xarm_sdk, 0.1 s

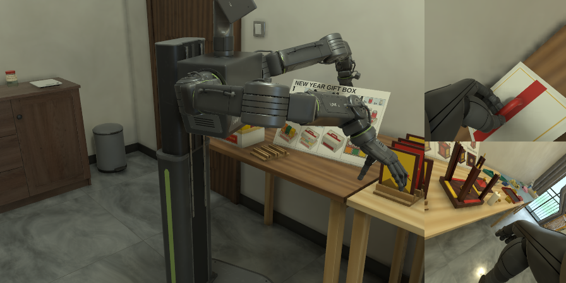R 555 -90 925, 0 0 -100, 100 0 0, 81, tips 13 -10 103, 18 89 104, 3 90 105, -11 90 102, -24 88 86. L 305 728 892, -11 -32 -94, -32 -89 34, 8, tips 13 -29 105, 20 -49 106, 5 -49 105, -8 -34 50, -18 -34 45. Base. Camera 634 -1106 1386, -46 82 -35, 87 49 -2
right.set_servo_cartesian([555.4, -89.5, 925.1, -179.9, 0.0, 89.9])
right.set_gripper_position(850)
right.move_thumb(12.5, -10.4, 103.3)
right.move_index(17.8, 89.0, 104.3)
right.move_middle(3.3, 89.6, 105.3)
right.move_ring(-10.5, 89.9, 102.2)
right.move_little(-23.7, 87.8, 85.8)
left.set_servo_cartesian([304.6, 728.2, 891.9, 160.2, -0.3, -19.6])
left.set_gripper_position(79)
left.move_thumb(12.6, -28.7, 104.8)
left.move_index(20.4, -48.6, 105.7)
left.move_middle(5.3, -49.1, 105.4)
left.move_ring(-8.0, -33.9, 49.7)
left.move_little(-17.8, -33.7, 44.8)
base.move(0.0, 0.0, 0.0)

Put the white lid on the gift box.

right.set_servo_cartesian([555.3, -89.7, 925.1, -179.9, 0.0, 89.9])
left.set_servo_cartesian([303.7, 727.2, 956.0, 160.1, -0.2, -19.5])
left.set_gripper_position(0)
left.move_thumb(13.7, -39.1, 101.2)
left.move_index(19.2, -43.0, 103.7)
left.move_middle(4.9, -44.3, 103.2)
left.move_ring(-8.1, -34.0, 49.0)
left.move_little(-17.8, -34.4, 43.5)
